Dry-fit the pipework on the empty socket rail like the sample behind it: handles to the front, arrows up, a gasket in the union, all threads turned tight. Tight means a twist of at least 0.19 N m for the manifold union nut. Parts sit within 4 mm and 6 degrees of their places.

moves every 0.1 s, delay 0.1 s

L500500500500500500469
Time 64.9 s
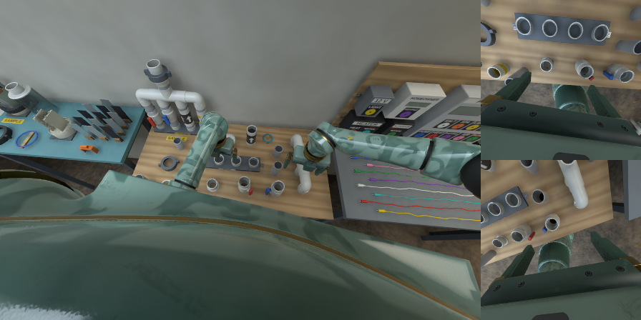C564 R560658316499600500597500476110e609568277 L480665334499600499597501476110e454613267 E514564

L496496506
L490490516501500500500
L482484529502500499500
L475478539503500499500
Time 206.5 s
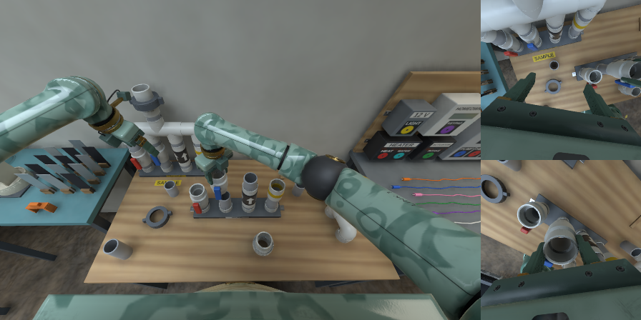C550 R483629338500600500569500573057e545576302 L423602348512597523591499458094e377557275 E500550

R507511494
R509514493
R509515493
R506515495
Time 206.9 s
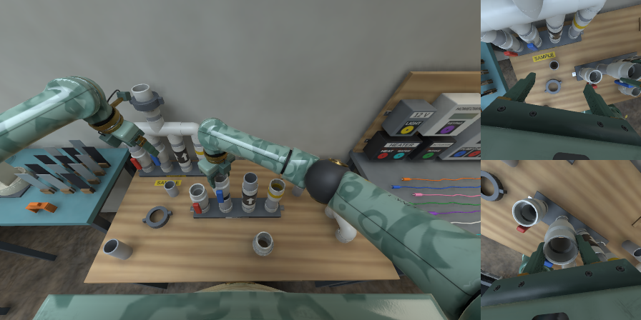C550 R485633336500600500569500573057e548579301 L423602348512597523591499458094e377557275 E500550

R503515498
R501514499
R500514499
R500514499
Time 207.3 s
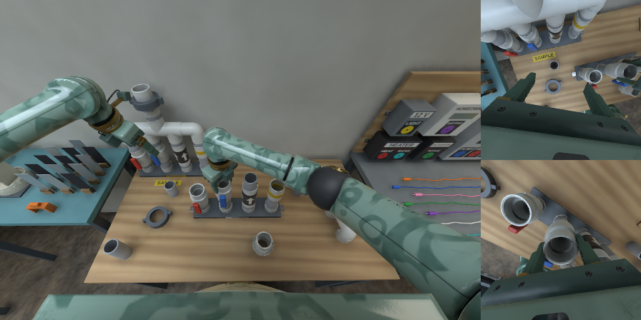C550 R487639335500600500569500573057e549582299 L423602348512597523591499458094e377557275 E500550

R500512500
R500507500
hold
hold
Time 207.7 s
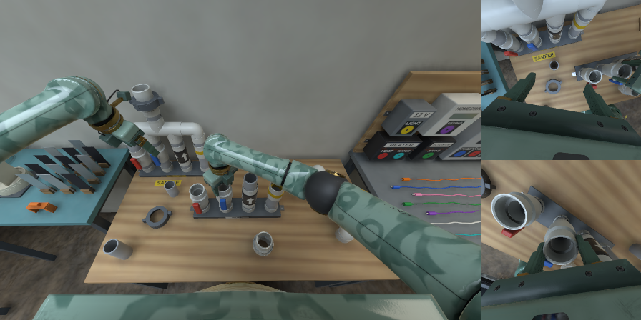C550 R487644335500600500568500573057e548584298 L423602348512597523591499458094e377557276 E500550

hold
R501501499500500500518
hold
R500500500
R500495500 L499501498
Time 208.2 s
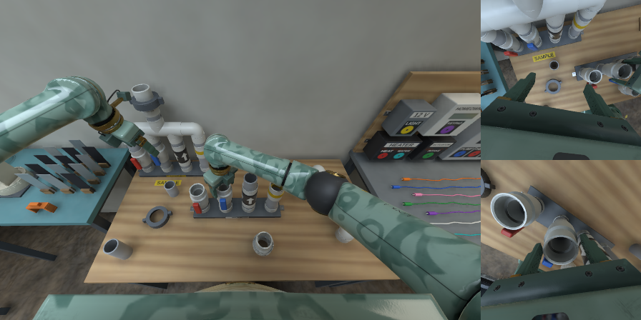C550 R487644335500600500568500573075e549584298 L423602348512597523591499458094e377557276 E500550

R500484499 L495507491499499501500
R501471499 L490516481498498501476
R502459499 L483525470497498501500
R505453497500501500500 L478532462495497502500
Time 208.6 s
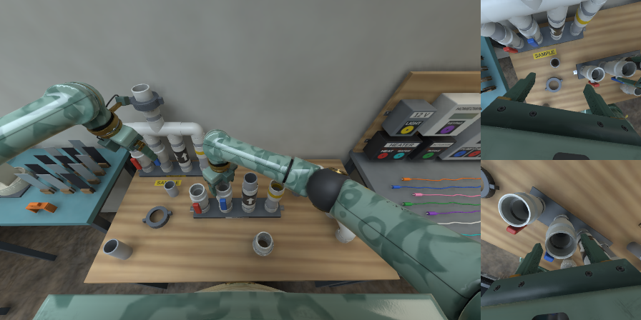C550 R487638335500600500568500573075e550582299 L421606344510597522591499459086e375558272 E500550

R516459493500502500500 L476535459495496502500
R530471489501504501500 L477536458495496502500
R544485484502506502500e552502500 L477536458495497502500
R552496481502508502500e559508492 L477535459495497502500
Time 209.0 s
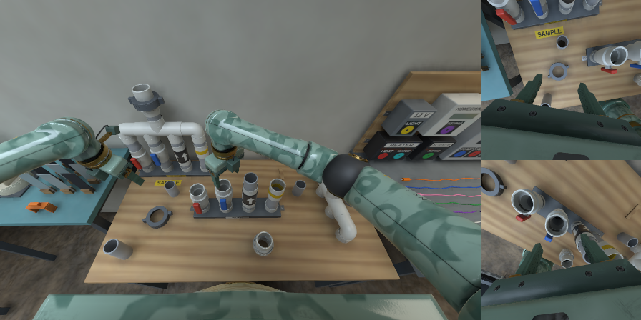C550 R493622333499600502571500571075e560576304 L412620328507598516593499464070e369557259 E500550

R555502480501508502500e560509486 L476536458494496502500
R553505481501508502500e556507481 L477536458494496502500
R551514481502507502500e553511474 L476536458495496502500
R550523481502507501500e549515467 L477535459495496502500
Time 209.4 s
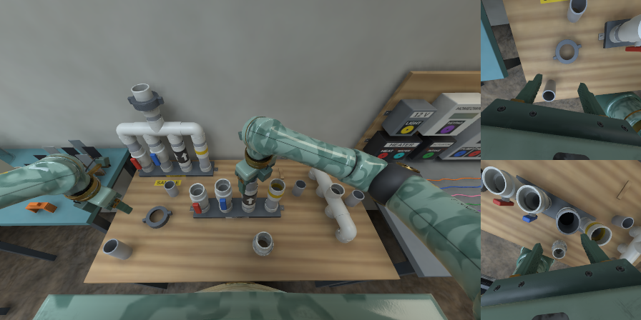C550 R515621325495600506578500562075e584579299 L401636310503600509595499469070e365553249 E500550

R551529481502507501500 L478533461495497502500
R550530483502507502500 L481530466496497501500
R551531482502508502500 L486525475497498501500
R551530482503508501500 L492519486498499501500
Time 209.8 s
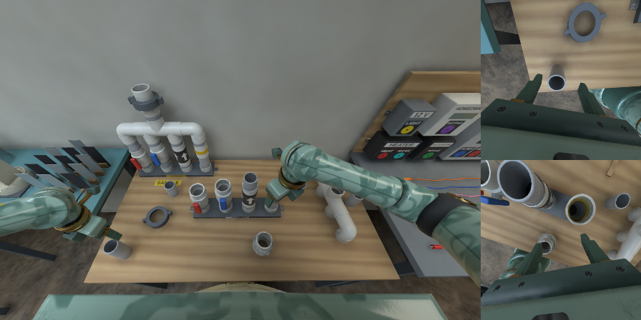C550 R536632317493599510584500554075e604585283 L392650294501600502596500474070e364551243 E500550

R548528483503507501500 L497510494
R543525485503506501500
R534520488502505501500
R523513492
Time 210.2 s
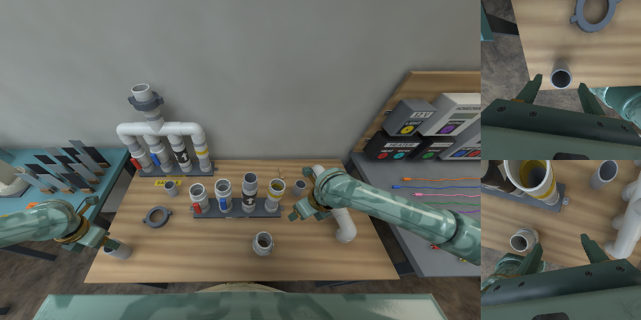C550 R555644310493599515589500545075e620584264 L390655291500600500597500475070e364552243 E500550

R512507496500502500500 L500500500
hold
hold
hold
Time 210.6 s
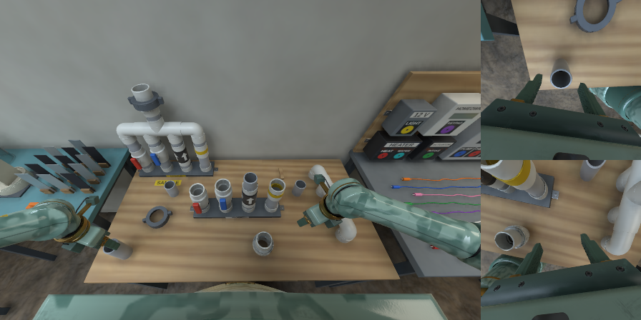C550 R562648307493599515591500542075e624581259 L390655291500600500597500475070e364552243 E500550

L500508498
L500517497
L500523498
L500524499
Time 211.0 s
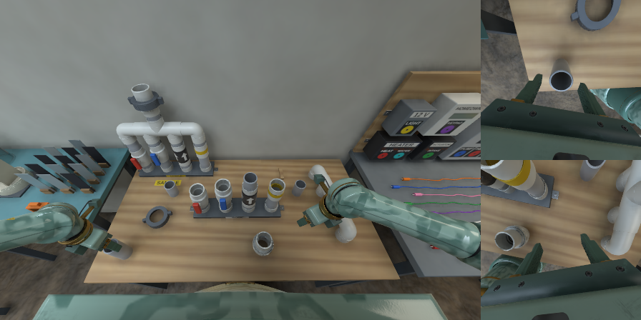C550 R562647308493599515591500542075e624581259 L390660290500600500597500475070e365554244 E500550

L500522499
L500517500
L500510500
L500503500500500500463
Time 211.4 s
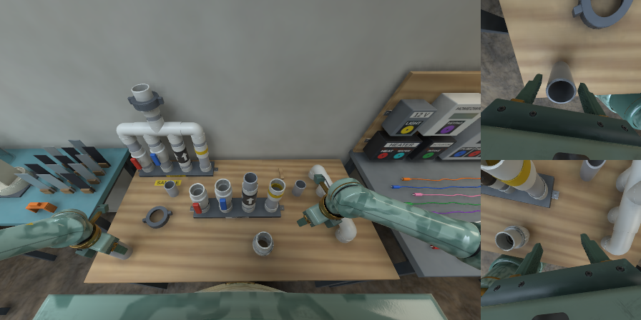C550 R562647308493599515591500542075e624581259 L390668290500600500597500475070e366561246 E500550

hold
hold
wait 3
L500497500
L500487500
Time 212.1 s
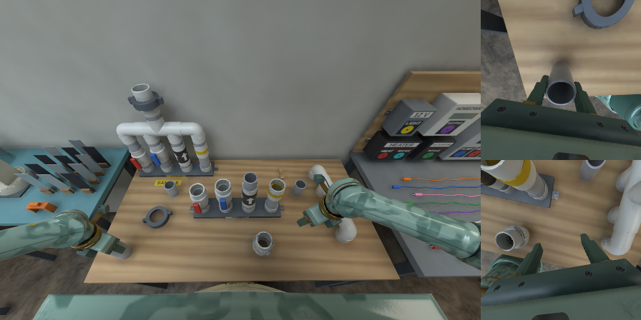C550 R562647308493599515591500542075e624581259 L390669290500600500597500474048e367561246 E500550

L503475502
L513467509
L525466516
L535467523
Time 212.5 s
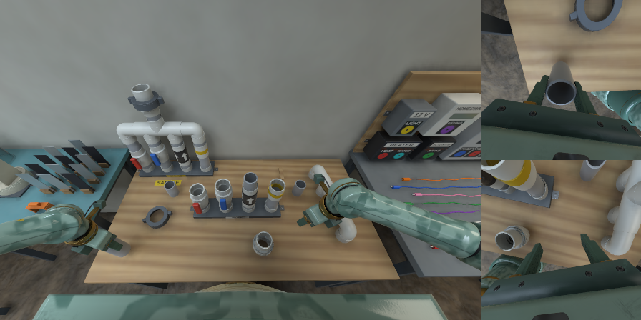C550 R562647308493599515591500542075e624581259 L392660292500600500597500474048e365557245 E500550

L541468527
L544469529
L544469528
L544468528e514513533
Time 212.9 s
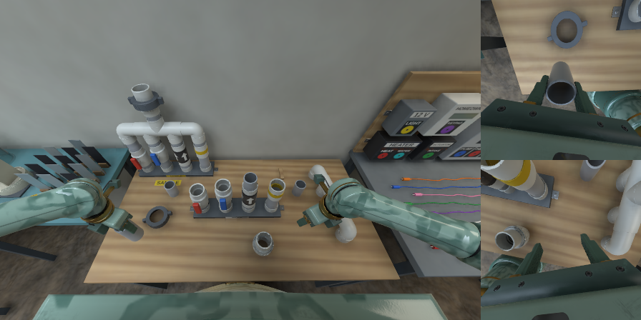C550 R562647308493599515591500542075e624581259 L408646302500600500597500475048e368560252 E500550

L543469528e516509537
L543469528e520509540
L543469528
L542470527
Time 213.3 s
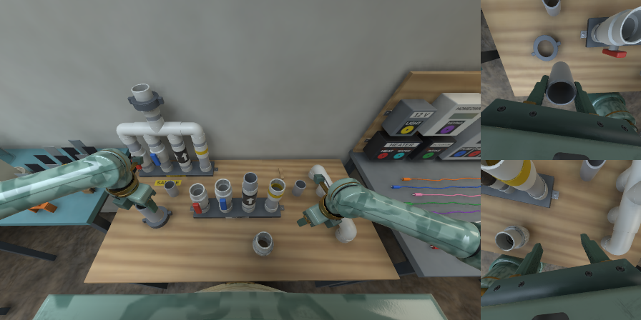C550 R562647308493599515591500542075e624581259 L427633314500600500597500475048e374565267 E500550

L541471527
L542475527
L543479527
L539487524
